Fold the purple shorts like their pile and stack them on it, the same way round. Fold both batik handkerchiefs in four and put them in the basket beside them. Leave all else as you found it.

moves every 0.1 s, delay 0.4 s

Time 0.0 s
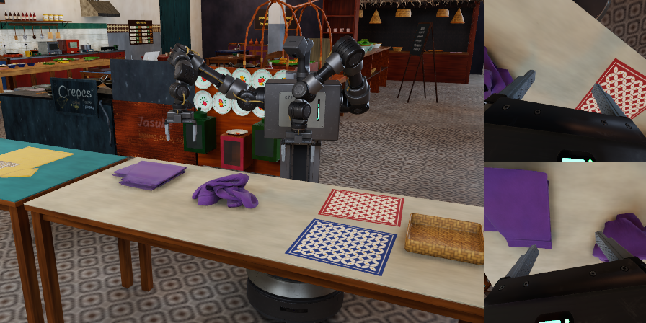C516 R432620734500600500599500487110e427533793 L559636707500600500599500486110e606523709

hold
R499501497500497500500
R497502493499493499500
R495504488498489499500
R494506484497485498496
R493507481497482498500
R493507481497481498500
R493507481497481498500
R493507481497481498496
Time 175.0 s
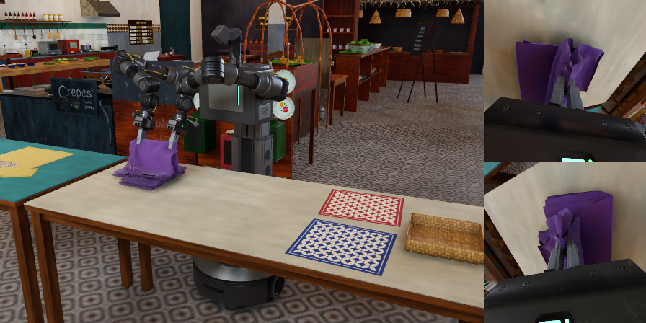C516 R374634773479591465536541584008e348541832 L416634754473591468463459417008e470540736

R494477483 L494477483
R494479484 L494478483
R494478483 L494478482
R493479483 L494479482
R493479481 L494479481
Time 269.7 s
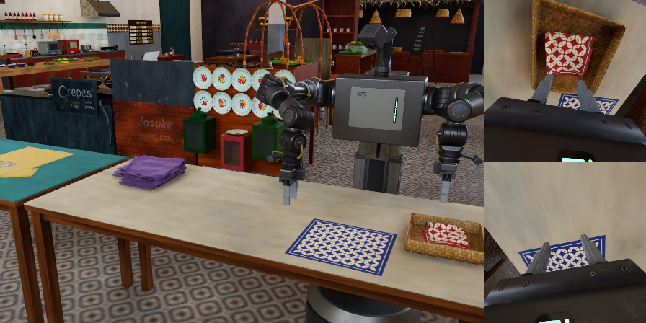C516 R542645615500600500544500590059e528556671 L666636595496599490458489410048e724542604

hold
hold
hold
hold
R502502498 L493501498501500499500
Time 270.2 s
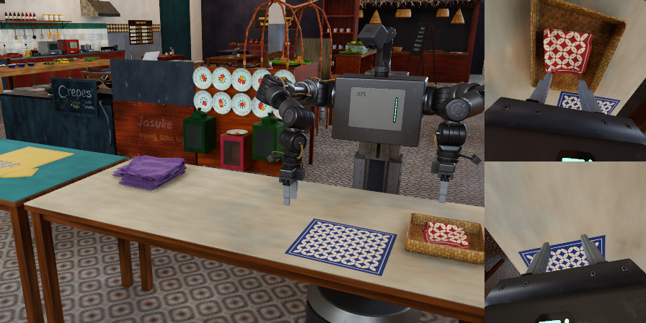C516 R542645615500600500544500590059e528556671 L665635594496600492458491410051e723541604

R505504495 L484502495501500499503
R507507492 L474504493502501499500
R508509490 L468505491502501499505
R509510490 L466507490502500499500
R509510490 L466508489502500499500e462505497
R509510490 L466510489502500499500e460505499
R509511490 L467512489502500499504
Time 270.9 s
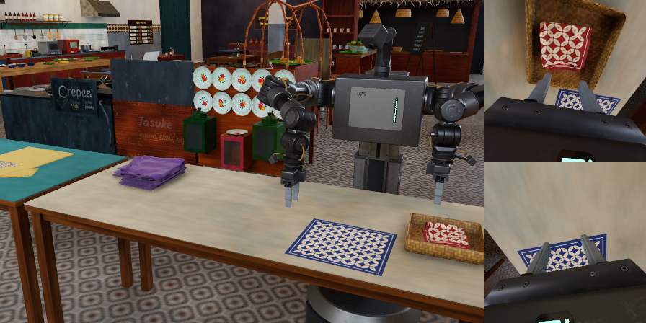C516 R545647613500600500544500590059e531558669 L657637592498600494457494410056e712542602

R508512490 L469513488502500499500
R509512490 L469514487502501499500
R508512491 L470516487
R508513491 L470518487
R506513492 L473520487
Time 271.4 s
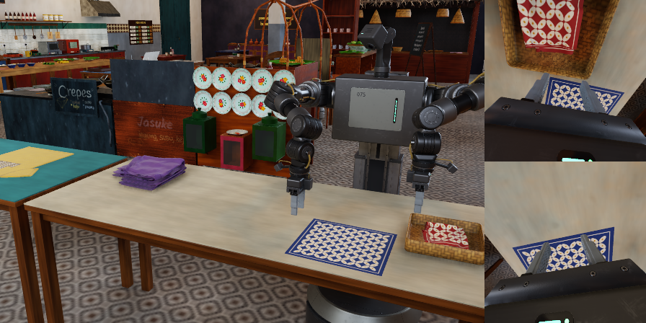C516 R549653608500600500544500590059e538563664 L640642586500600499457499410060e692547601

R507513491 L475523488
R506513492 L477525488
R506513492 L477527488
R505513493 L478528488
R505513494 L480527489
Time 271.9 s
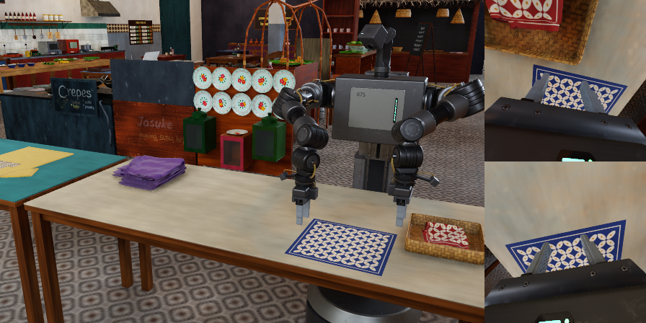C516 R553660603500600500544500590059e545569660 L625651579501600500456501410060e674556603

R504510495 L485522491
R502507496 L490516494
L496508497
L499503499
hold
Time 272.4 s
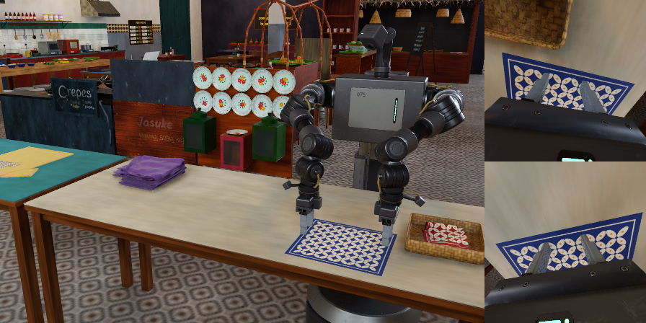C516 R556667599500600500544500590059e552575657 L614665573501600500456501410060e658571608

hold
R500500500
R501501500 L500501500
R501504501 L500504500
R500506501 L500506500
R500507502500501500500 L500506500500501500500e499511502
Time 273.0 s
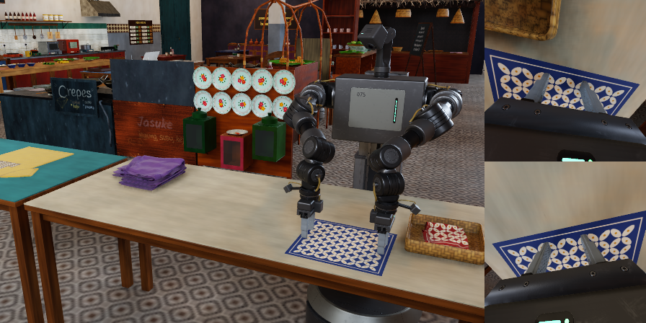C516 R556668599500600500544500590059e553576656 L612668572501600500456500410060e656573610

R500505501 L500505500e498510501
hold
hold
hold
R500501500500500500496 L501502500500500500493
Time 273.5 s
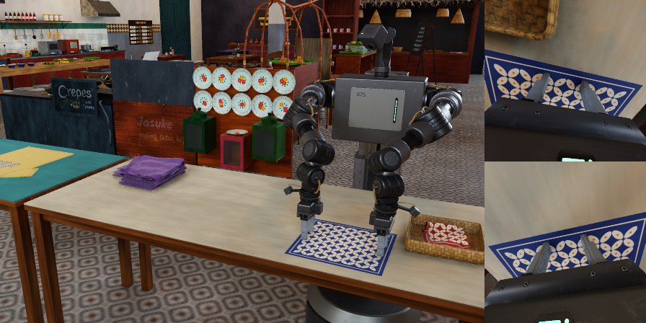C516 R556670599500600500545500589059e553577657 L612670572500600500455500411060e655577610

hold
hold
hold
hold
hold
hold
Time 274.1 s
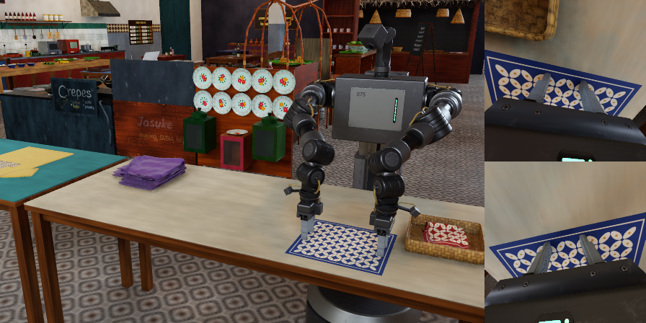C516 R556670599500600500545500589055e553577657 L612670572500600500455500411053e655577610

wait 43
R500501499500500500492 L500502499500500500495
hold
hold
R500501500
R500501500500500500496 L500502500500500500494
hold
hold
hold
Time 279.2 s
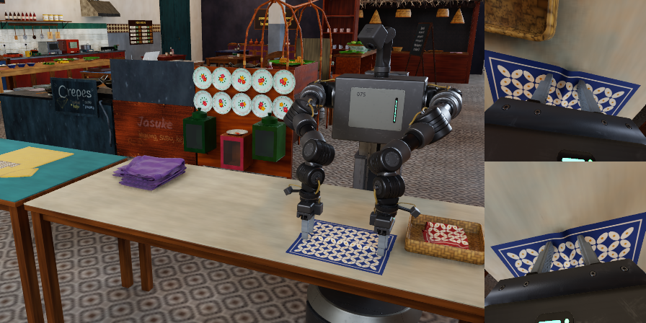C516 R556670599500600500545500589047e554577656 L612670571500600500455500411048e655577610

R500501500500500500494 L500502500500500500495
hold
hold
hold
R500501499500500500494 L500502500500500500494
hold
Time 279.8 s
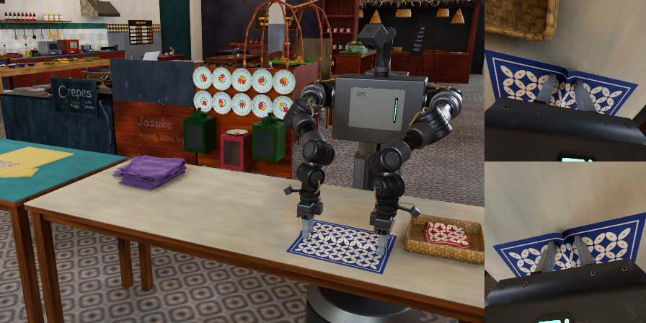C516 R557670599500600500545500589037e553577657 L612670572500600500455500411038e655577610

hold
R500501500
R500501500500500500495 L500502500500500500494
hold
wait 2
R500501500500500500494 L501502500500500500495
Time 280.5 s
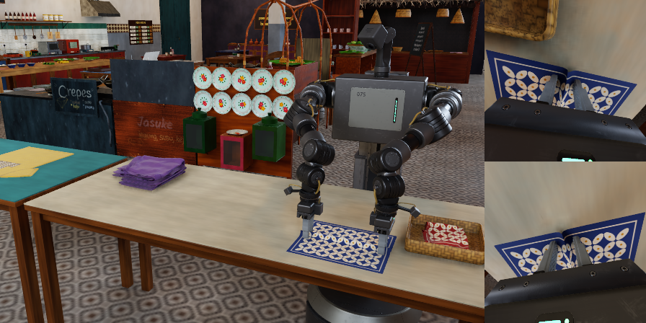C516 R557670599500600500545500589026e554577656 L612670572500600500455500411026e655577610

hold
hold
hold
R499501499500500500495 L500502500500500499494
hold
L500502500500500500500
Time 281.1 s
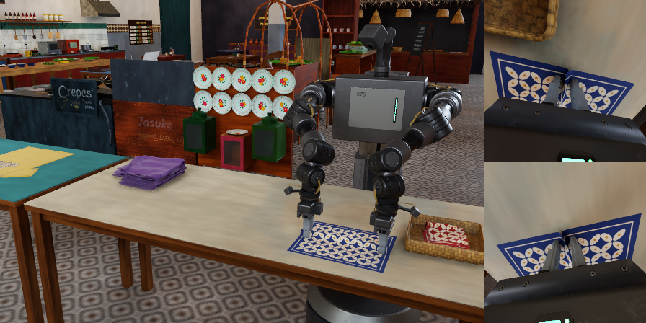C516 R557670599500600500545500589020e553577657 L612670572500600500455500411021e655576610

R500501500
hold
hold
R500501500500500500495 L500502500500500500495
hold
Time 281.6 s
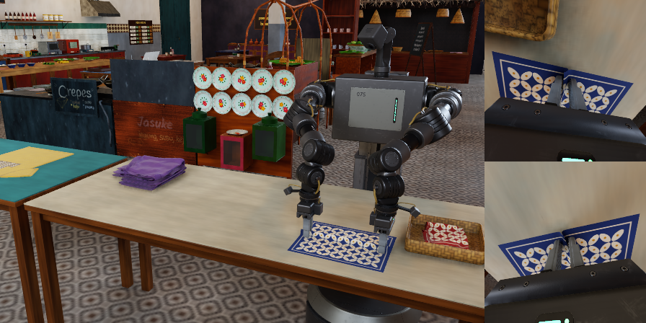C516 R556670599500600500545500589015e554577656 L612670572500600500455500411015e655577610

R500501500500500500495
hold
hold
R500501499500500500497 L500502500500500500497
hold
R500501500 L500502500500500500503
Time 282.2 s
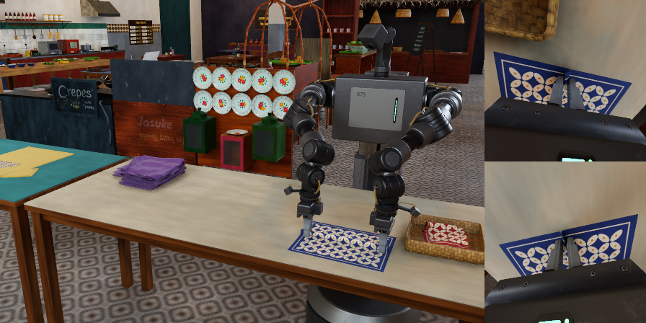C516 R557670599500600500545500589010e553577657 L612670572500600500455500411010e655577610

hold
hold
hold
R500501500500500500495 L500502500500500500495
hold
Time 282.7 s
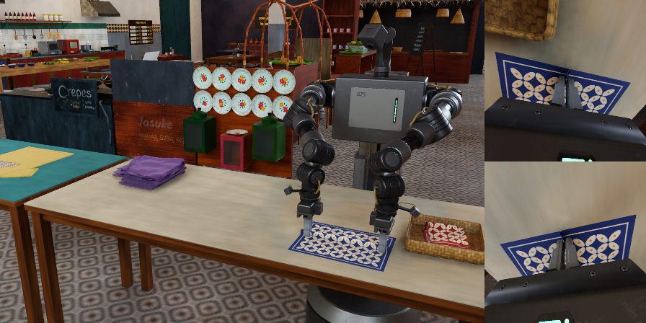C516 R557670599500600500545500589004e553577657 L612670572500600500455500411005e655577610

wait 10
R500496499 L500496500
R500489499 L500490500
R499481500 L500481500
R500475501 L501476501
R500473501 L501473501
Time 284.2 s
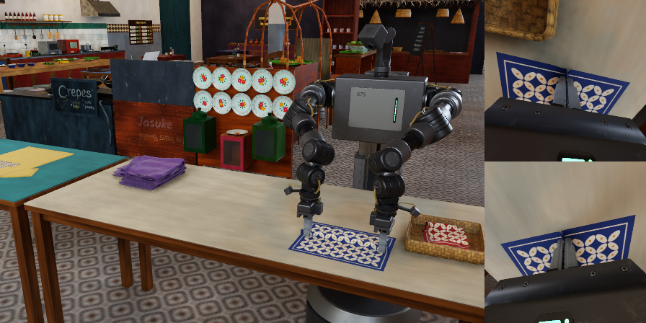C516 R557670599500600500545500589002e553577657 L612670572500600500455500411002e656576610

R501474500 L500473500
R500475500 L500474500
R500474500 L500475500
R500474500 L500474500
R500473500 L500474500
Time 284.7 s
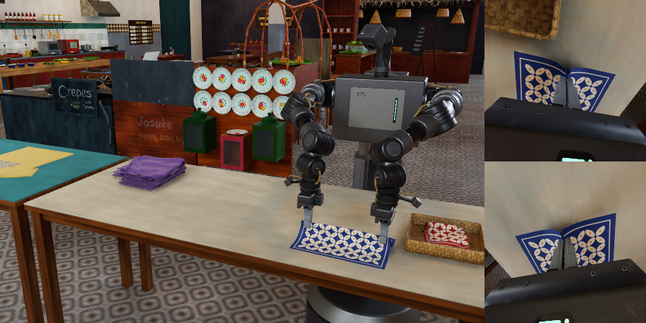C516 R556659599500600499545500589002e550569657 L612660572500600499455499411002e658567608

R500474501e500481502 L500474500
R500474501e501480502 L501474501
R500474500e503478502 L500474501
R500475500e504478502 L500475500
R501480500e503484502 L500480500
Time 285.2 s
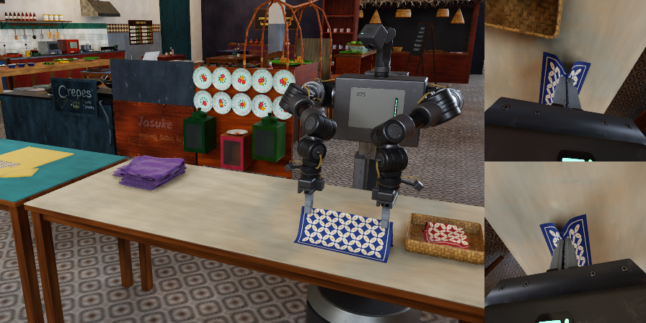C516 R556646599500600500545500589002e549560658 L612646571500600500455500411002e659559608

R500487501e502490501 L500486500
R500498502 L501498501
R501507503498500501500 L502507502498500500500
R503515505496500502500 L503515505496500501500
R504518507495500503500 L504518508495500503500
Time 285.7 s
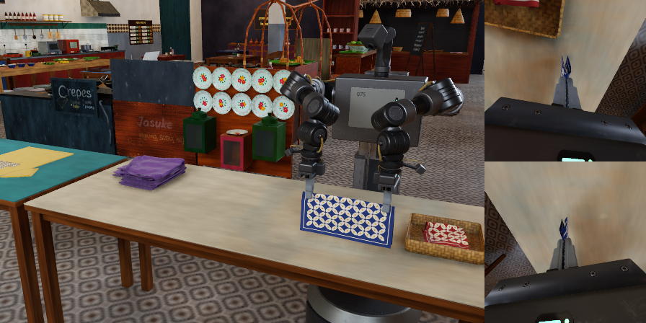C516 R557634599500600500545500589002e550551660 L612634572500600500455500411002e660552609

R505517510494500503500 L506517511494500504500e528503487
R507514512492500504500 L507515513493500504500e528501489
R508513515491500504500 L507513514492500505500
R508512516492500504500 L507511515492500505500
R508510516492500504500 L508510516492500504500
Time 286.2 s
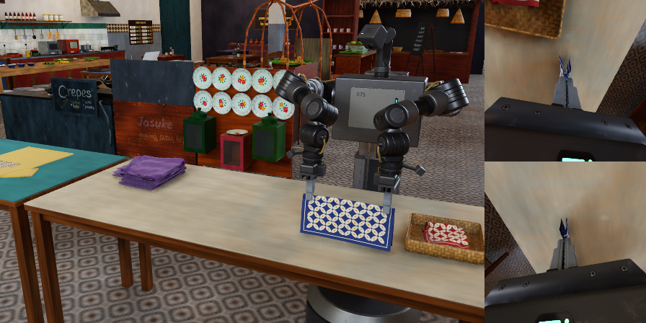C516 R558639602497600494545506589002e542553663 L613640574498600494455494411002e669553605

R508509515492500504500 L508510516492500504500
R508509516493500503500 L508509516493500504500
R508509516493499503500 L508508517493500504500
R508510516493500504500 L508509516493500504500
R508510516492500504500 L508511516492500504500
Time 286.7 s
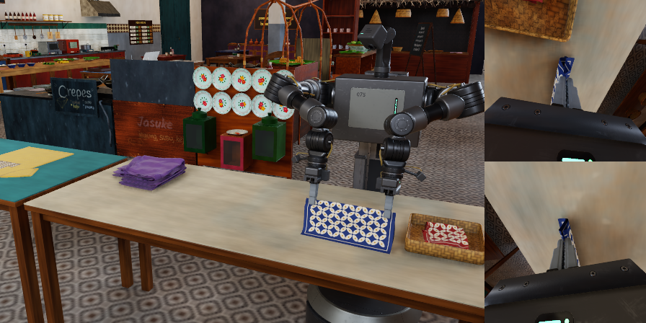C516 R562646609490597480544523587002e533555668 L617646582490597480456477413002e680555601

R508511516492500504500e503504497 L508511515492500504500
R508511515492500504500 L508511515492500504500
R508512515492500505500 L508512515492500504500
R507512515492500505500 L508513514492500503500e492508501
R507512515492500505500 L507512514492500503500
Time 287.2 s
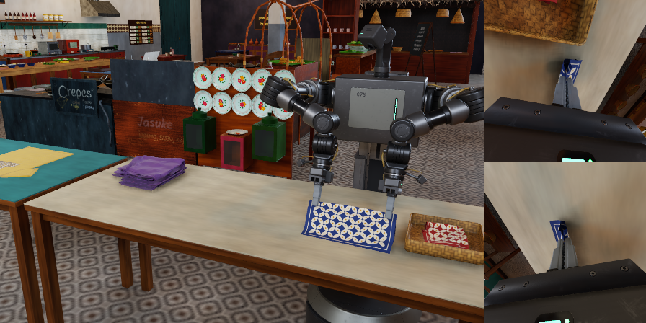C516 R566651617484593466542537583002e531557668 L621651590483593467459463417002e685558599

R507512515492500504500 L508512515492500504500
R507512514493500504500 L508512515492500504500
R508512514493500504500e528508484 L508512514492500504500
R508512514492500505500e541504480 L507512514491500504500
R507512514492500505500e547503479 L507512514492500504500e466512510
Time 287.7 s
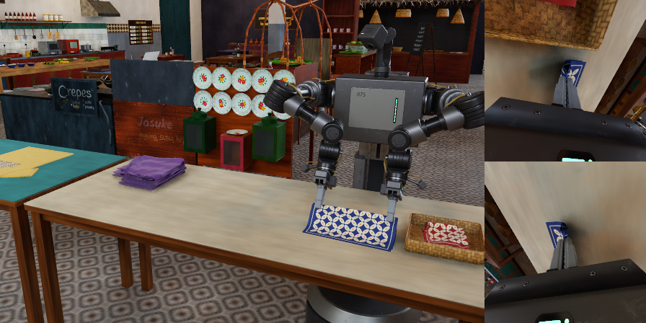C516 R569657625477585453538552576002e537563664 L625657597477586454462449423002e681563600

R506509511494500504500e543504483 L506510512494500503500e465505513
R504506508496500502500e533503489 L504506507495500502500e470501513
R501504504498501501500 L501503504
R500501501
L500500500
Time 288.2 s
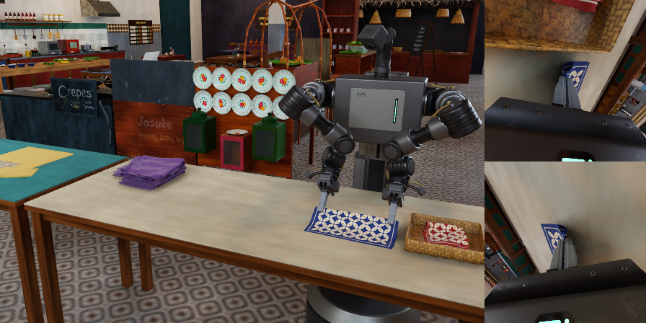C516 R573663632471576442534565569002e556566656 L629663605471576442466436432002e668569603

hold
hold
R500500500499500500514 L500500500500500500514
hold
hold
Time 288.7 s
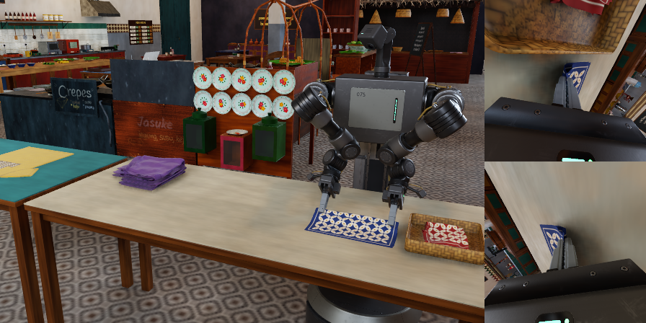C516 R574664634470575441533567567002e561566654 L629664606470574440467433434002e664570605

hold
R500500501
hold
hold
hold
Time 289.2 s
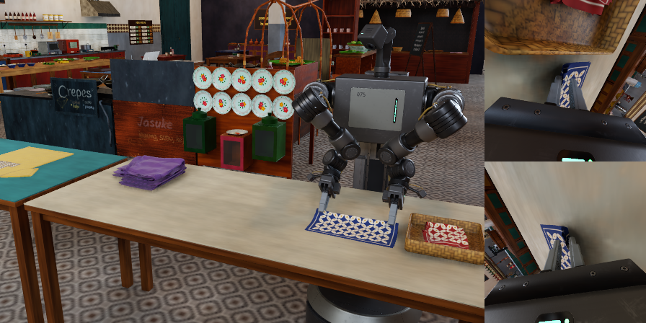C516 R574664634470574440533567566016e561567654 L629664606470574440467433434016e664570605

R503496504e510491498 L502495504e489491506
R505491508e523483496 L504490509e477480513
R507484513e529479496 L507485514e465474520
R507481515501500500506e528476498 L508482515501500499505e468473521
R503481512504500498500e503472503 L504482510504504496500e504471502
R499484506507500497500 L498485504507507494500e540476481
R499490501506500497500 L497491500506506496500e538485482
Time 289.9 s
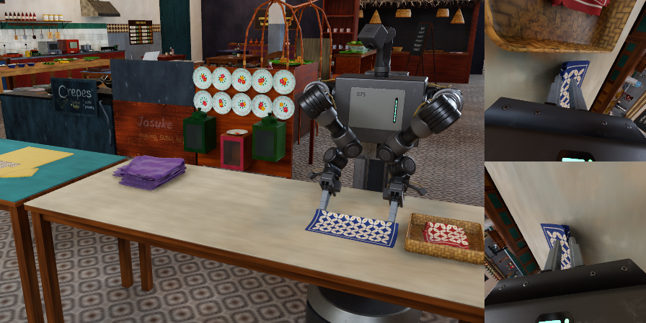C516 R575661637470574440533567566016e569562653 L631661609470574440467433433016e656563610

hold
hold
L499499501
hold
hold
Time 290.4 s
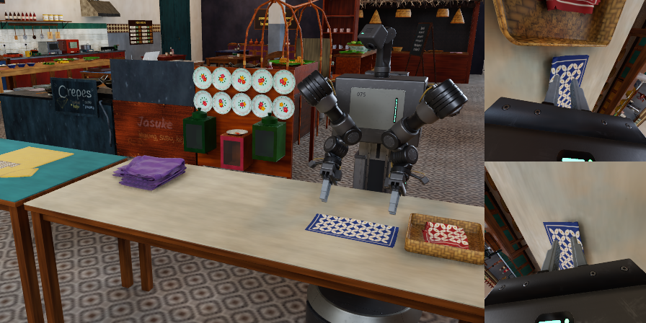C516 R576654640473579446535561571022e564551655 L631655612470580448458440432021e663554607

hold
hold
R495495502504500498507 L494495501505505497505e528501488
R491489503508500496514 L488491501509510493511e549502480
R489486504510500495500 L484490499511513492500
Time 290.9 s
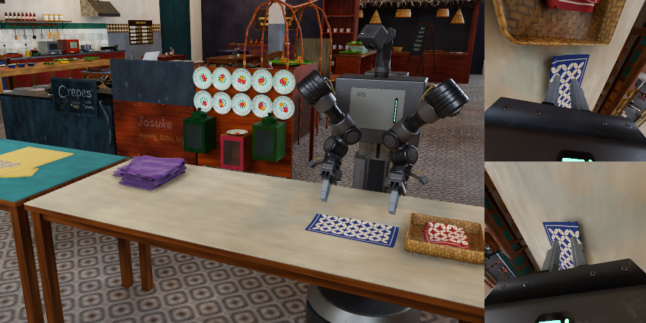C516 R576654640473579446535561571022e564551655 L631655612470580448458440432021e663554607

R489488505511500494515 L483492499511513492505
R489489506510500494500 L483494499510513493500
R490490506509500495503 L484497500509514493503
R491491506507499496500 L485499500506516493500
R491491505507499497503 L485500499504517493504
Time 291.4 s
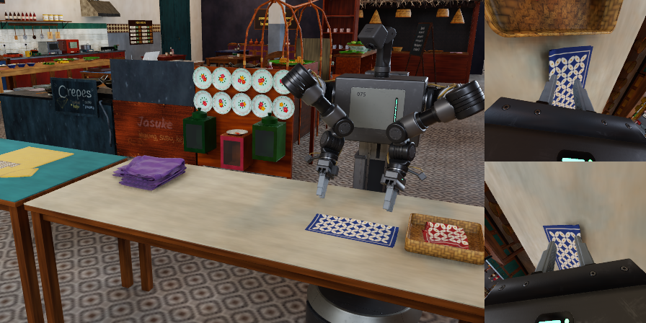C516 R572650641478587457539549578041e546544663 L625652612472589464442455432037e679553601

R491492506506500497500 L485502498503517494500
R491492506506500497503 L484502499502517494503
R490493507506500497500 L485503499502518494500
R490492506506500497503 L485503498502518494504
R491493506506500497500 L485503498502517494500e483497506
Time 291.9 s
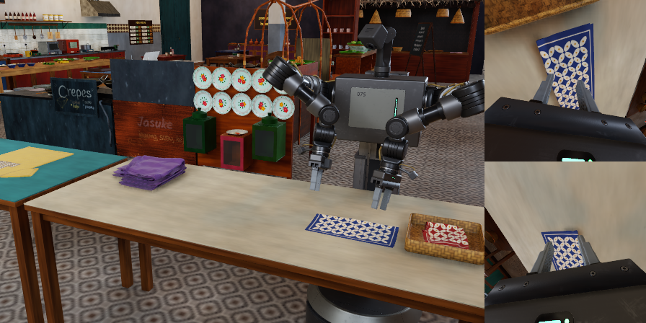C516 R567645644484594469541535584047e533539673 L617651611477595481420470447044e680553601

R492493506506499497503 L485503498502517494504
R491494507506499497500 L486504499502517494500
R491494506506500497503 L487505499502517493503
R492494506506500497500 L487505499502517493500
R492494506506500497500 L488505500502517494500
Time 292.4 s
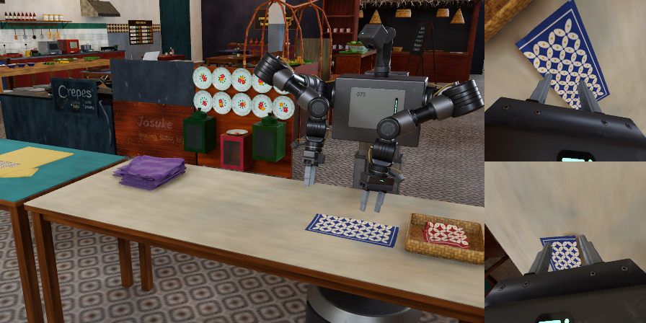C516 R562641648490597479542524588056e525536680 L609653610483598492405481474055e672553604

R492495506506500497500 L490505500502517495500
R493495505505500497500 L490506500501517495500
R493495504505499498500e495495508 L490509500500518496500
R492495504505499498500e497495507 L491513501499518497503
R492495504504499498500e497496507 L491516500499518498500
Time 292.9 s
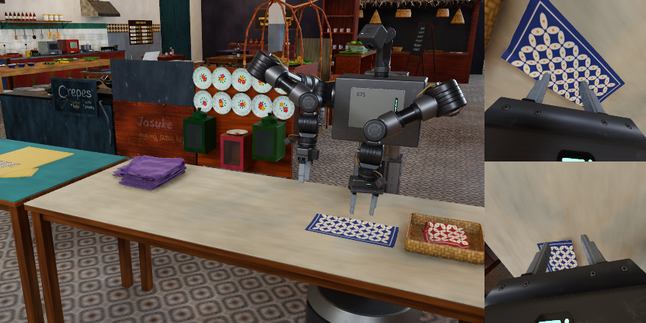C516 R558638651495599489543512590059e519535687 L603655610493600499400493504058e661554608

R493496504504499498500 L492517500499518498500
R495497502504499498500 L494514501500514498500e488513506
R496498501 L496510501500510499500e493512503
R498499501501500500500 L498506500e497508501
Le498502501
